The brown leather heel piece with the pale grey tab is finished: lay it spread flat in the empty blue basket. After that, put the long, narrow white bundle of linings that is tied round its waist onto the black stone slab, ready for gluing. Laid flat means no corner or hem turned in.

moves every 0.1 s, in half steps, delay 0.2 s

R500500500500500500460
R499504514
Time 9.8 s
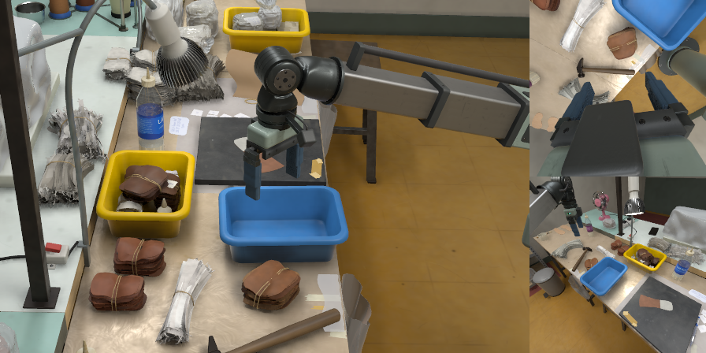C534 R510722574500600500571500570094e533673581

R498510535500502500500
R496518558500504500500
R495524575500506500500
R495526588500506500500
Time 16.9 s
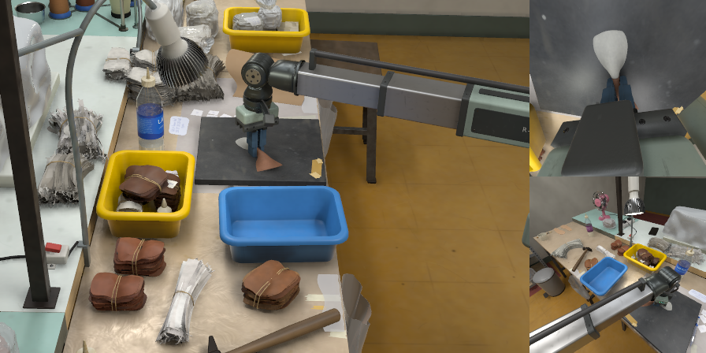C534 R505789707500600500588500547010e529731698

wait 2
R500478500
R500450500
R500424500500494500500
R500410497500486500500
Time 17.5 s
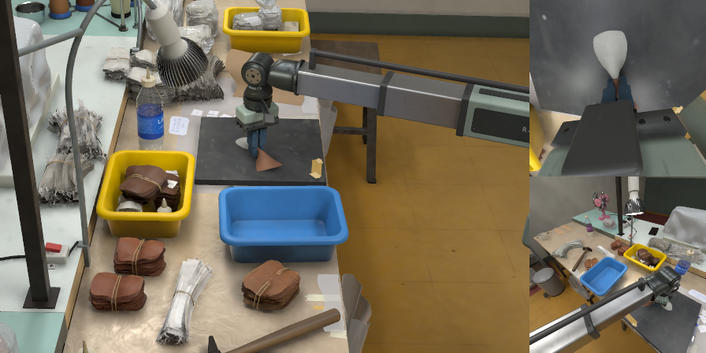C534 R505787707500600500588500547009e529730698

R503402482500476500500
R508404462500468500500
R514420433500462500500
R518450412500462500500
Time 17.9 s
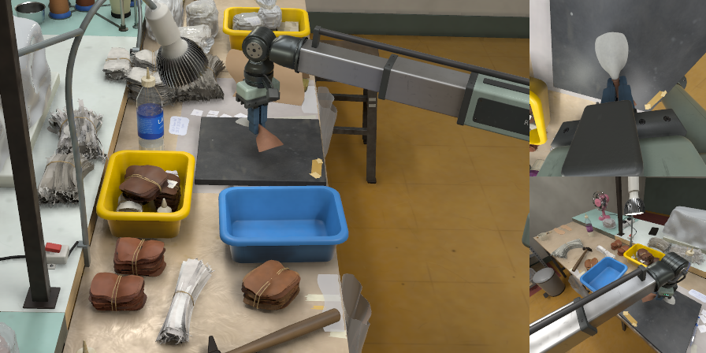C534 R505769706500600500584500555009e529714697

R521474394500462500500
R522492390499464498500
R522500390499464498500
R521500388500462500500
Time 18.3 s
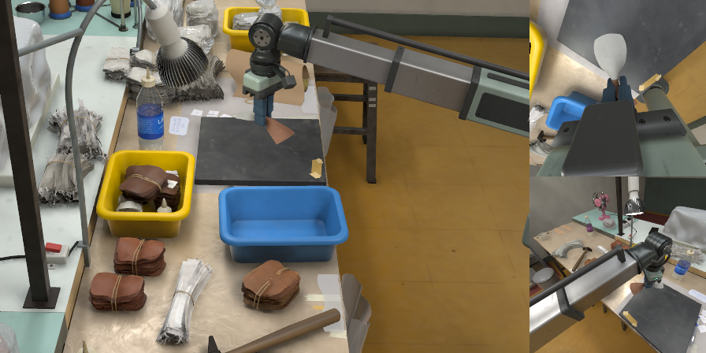C534 R509757688499600500565500576009e533703681

R521500385500462500500
R521500388500464500500
R521500388500464500500
R521500391497464500500
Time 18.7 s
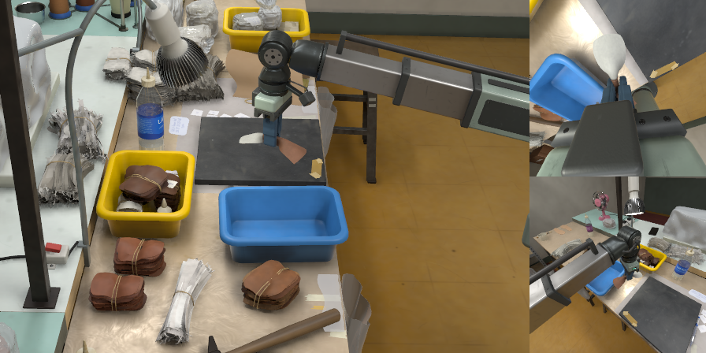C534 R514757664500600501542499591009e538703660

R521500391497464500500
R521502394500464500500
R518514406500466500500
R515530425499472498500
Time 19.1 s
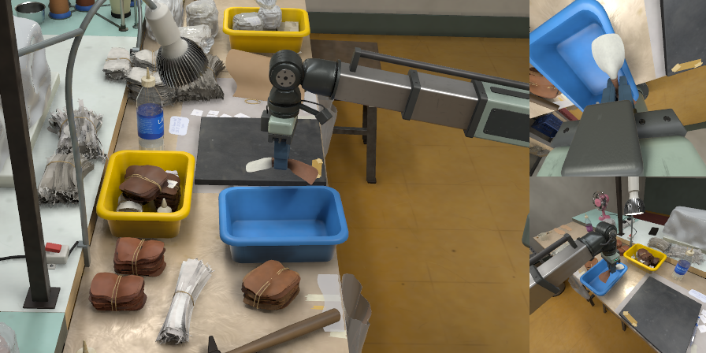C534 R518757640500600500516500599009e543703640

R510542453497482500500
R505542481498490501500
R502526493
hold
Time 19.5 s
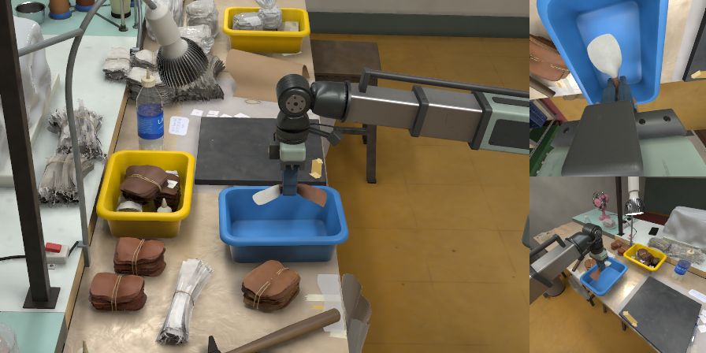C534 R521762624500600500496500600009e546708626

R500502500
hold
R500504500
R500518503
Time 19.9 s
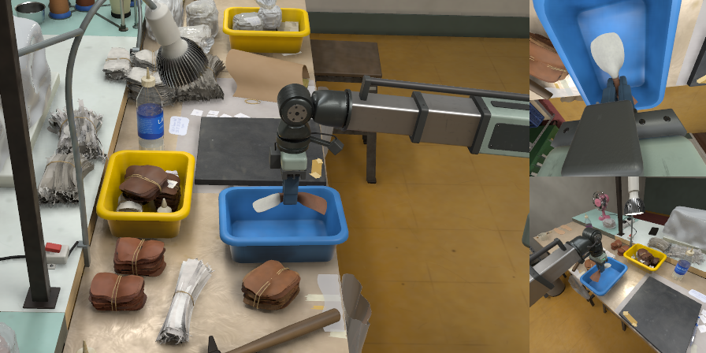C534 R522766623500600500494500600009e547711625

R498538504
R497554505500502500500
R494560505
R491562502500502500500
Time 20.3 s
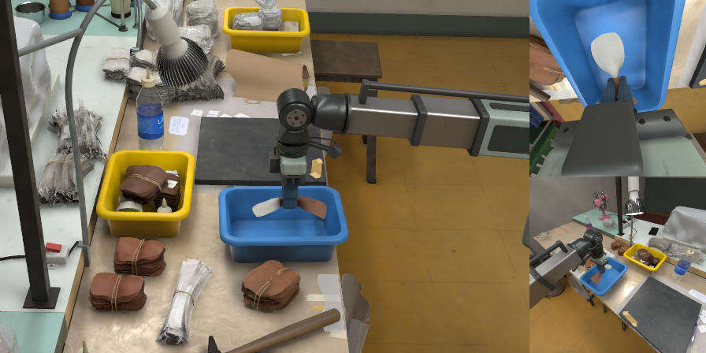C534 R521770624500600500494500600009e546715625

R490560501
R492552499
R494542500
R496532498
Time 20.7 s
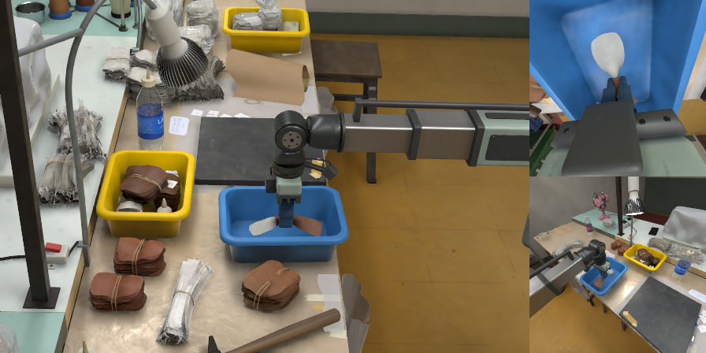C534 R520783625500600500496500600009e545726626

R497524500500500500540
R498514501500500500540
R500504500500500500540
R500500500500500500540
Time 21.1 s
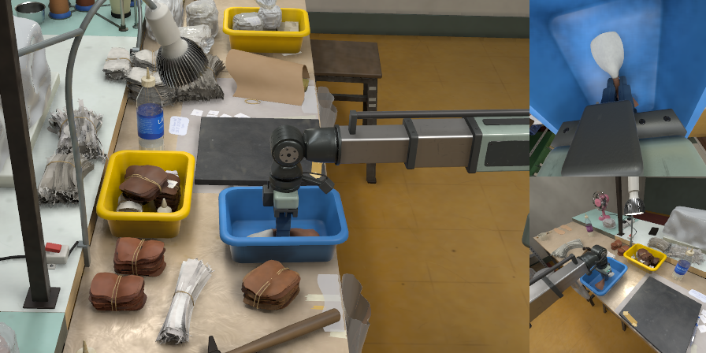C534 R519790624500600500496500600009e544732626

R500498500500500500540
R500498500500500500537
R500500500
hold
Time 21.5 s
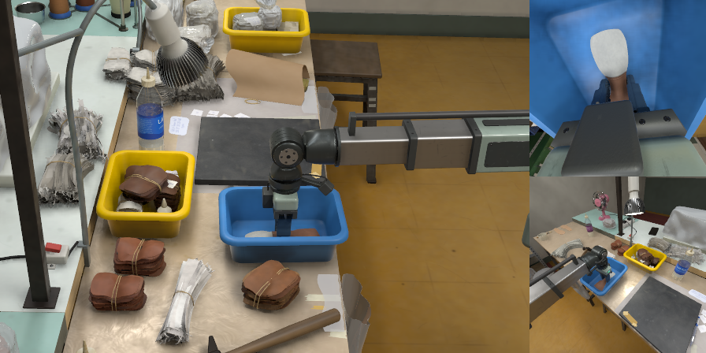C534 R519791625500600500496500600038e544733626

hold
hold
hold
hold
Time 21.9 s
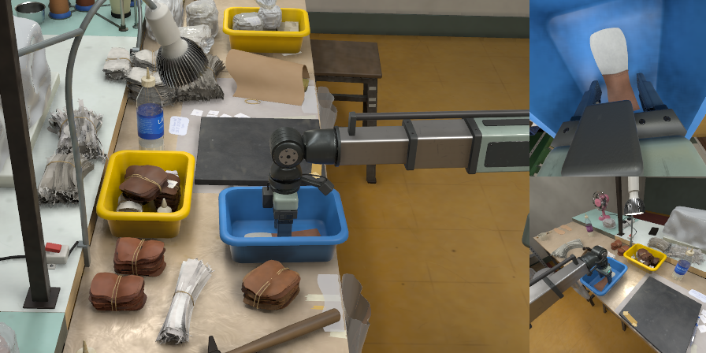C534 R519791625500600500496500600066e544733626

R500476500
R500450500
R500428500500494500500
R499420498500484500500
R492416491500474500500
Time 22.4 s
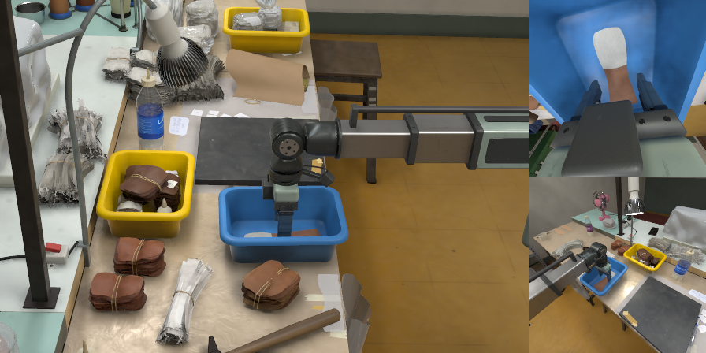C534 R519784625500600500495500600066e544728626

R482418481502466499500
R467434467502462499500
R455450452500462500500
R445472441500462500500
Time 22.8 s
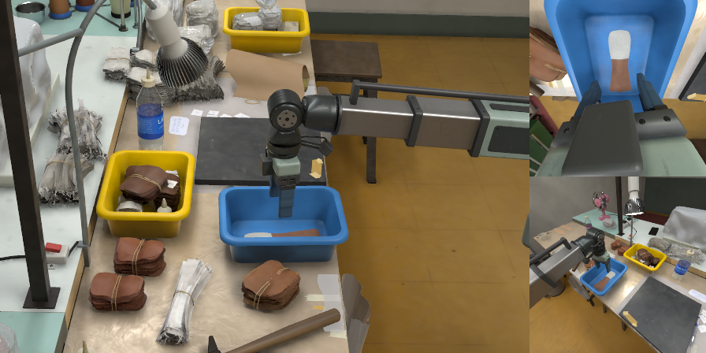C534 R516766622500600500475500597066e542713624

R440488435500462500500
R439498436500462500500
R436500433500462500500
R436500433500462500500
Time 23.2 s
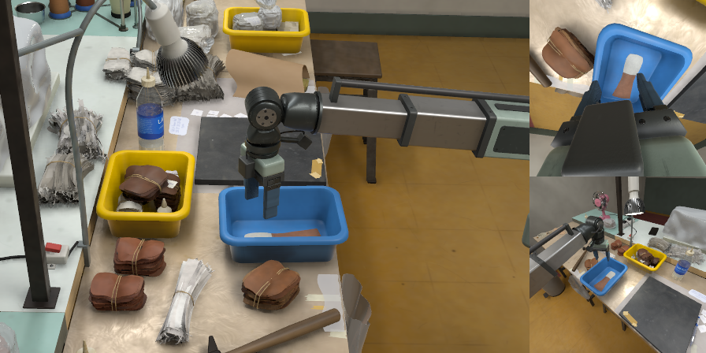C534 R505761609500600500449500586066e531707614

R438500432498462501500
R439500436498462501500
R436500433500462500500
R438500435500462500500
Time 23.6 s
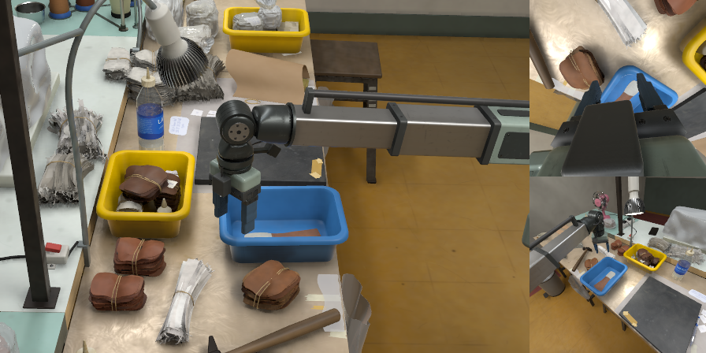C534 R491761595500600500427500568066e517706601

R439504434500462500500
R440512435500462500500
R443526441500462500500
R455544452498462501500
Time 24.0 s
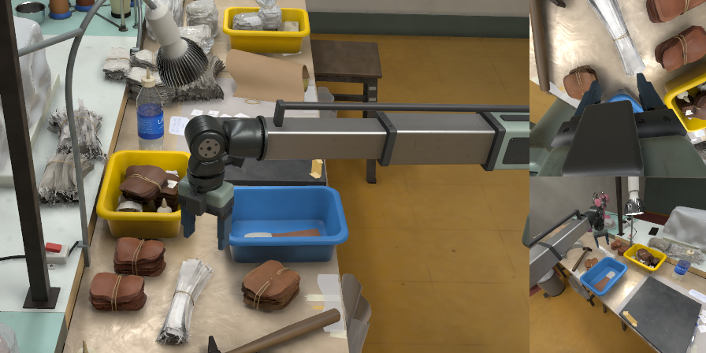C534 R478761581500600501411500545066e504707588

R469560466498466501500
R484560484500476500500
R494550492500484500500
R499528498
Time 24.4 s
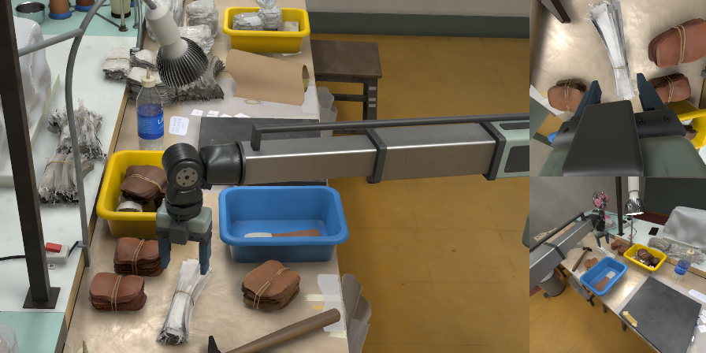C534 R469772572500600500402500520066e494714579

R500510500
hold
hold
R500522500
R498544501
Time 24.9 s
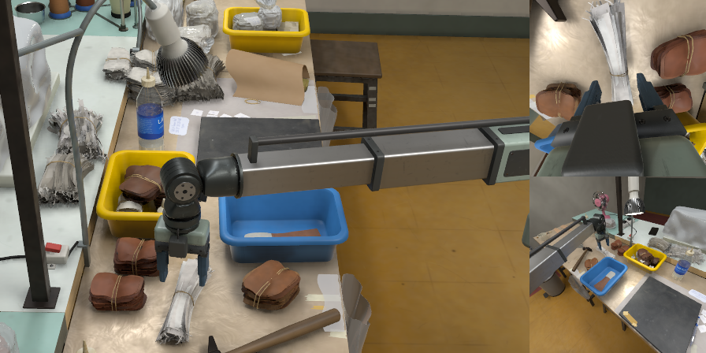C534 R469777572500600500401500515066e493720578

R498556501
R498554501
R498546501
R500534500
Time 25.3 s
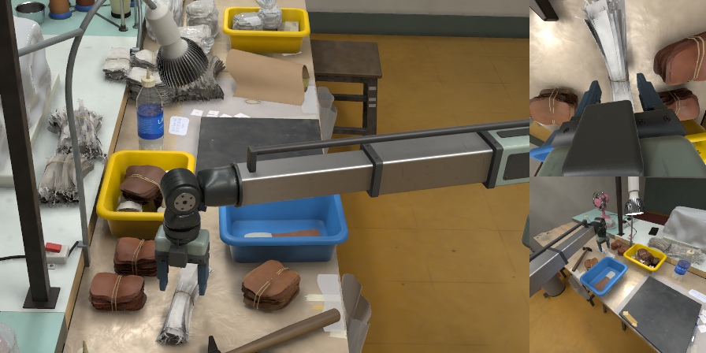C534 R469784572500600500401500515066e493727578

R500518500
R500506500
hold
R500500500500500500460
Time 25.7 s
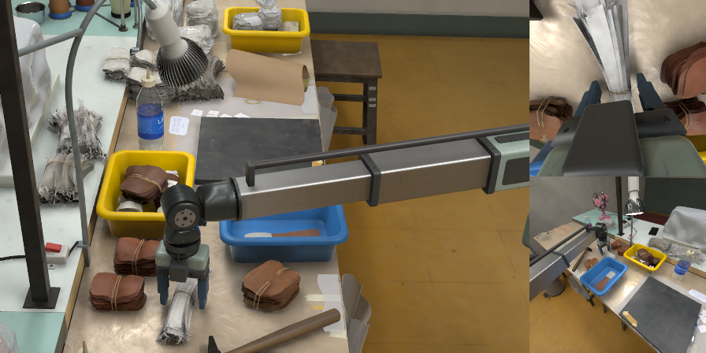C534 R469792572500600500401500515066e493734578

R500500500500500500460
R500500500500500500460
hold
R500500500500500500460
R500500500500500500460
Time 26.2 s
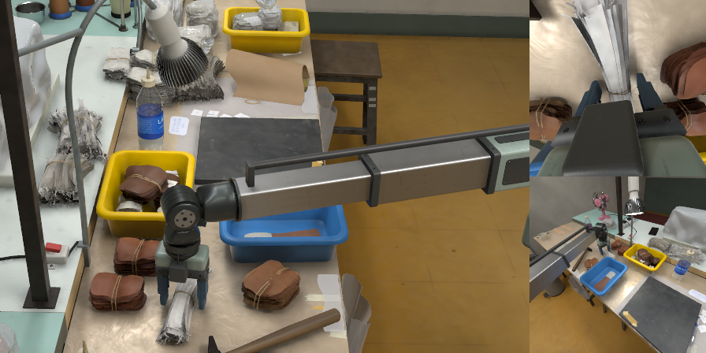C534 R468792572500600500401500515060e493734578

R500500500500500500460
R500500500500500500490
R500500500500500500490
R500500500500500500490
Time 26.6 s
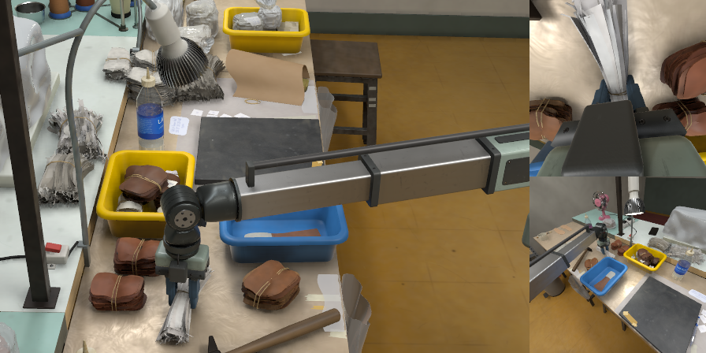C534 R468792572500600500401500515028e493734578

R500500500500500500490
R500500500500500500490
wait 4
R500478500
R500452500
R500428500
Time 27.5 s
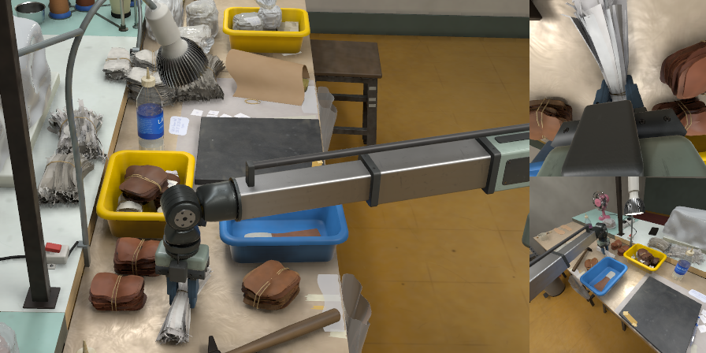C534 R468791572500600500401500516028e493734578

R501416502
R509406511
R519408526
R535424551
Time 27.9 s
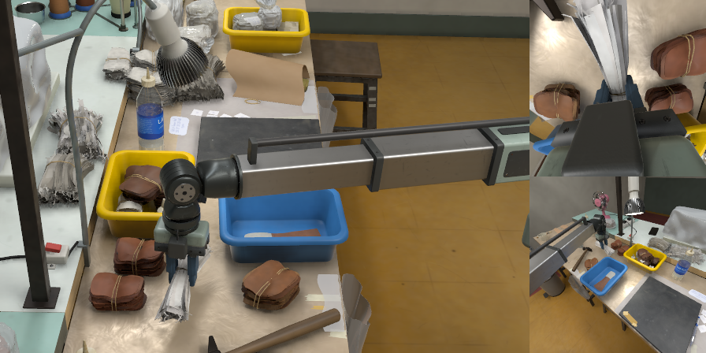C534 R469775572500600500401500515028e493721579

R549448574
R559476586
R560492588
R562500589
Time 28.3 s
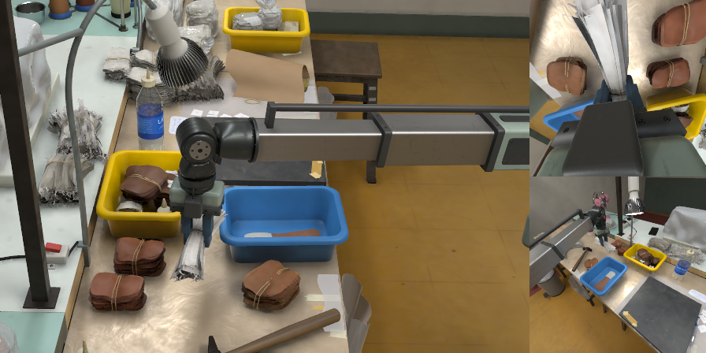C534 R477761584500600500401500515028e500707588

R562500589
R557500590
R556500594
R551502595
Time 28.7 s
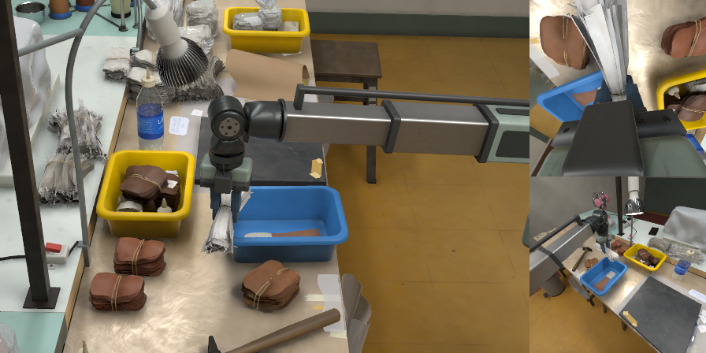C534 R490761603500600500401500515028e513707605

R547502599
R541500604
R535500604
R528502602
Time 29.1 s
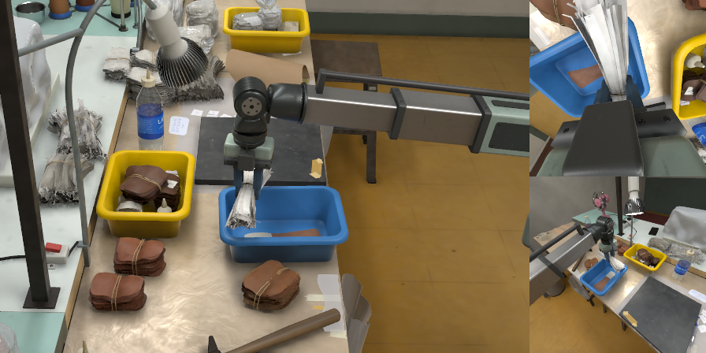C534 R501761624500600500401500515028e525707623

R523502608
R518500608
R512500608
R505502608
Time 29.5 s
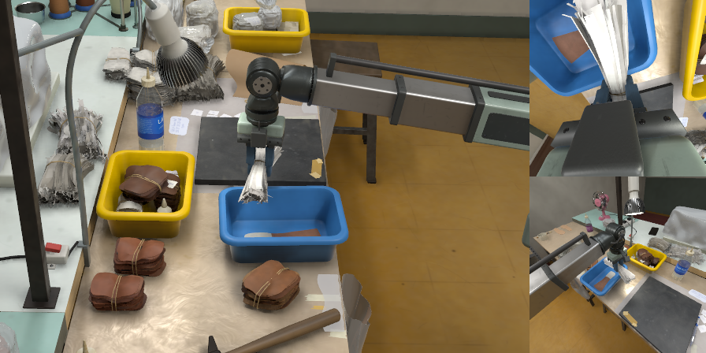C534 R507761647500600500401500515028e531707643

R500504609
R498502609
R496502608
R495502606
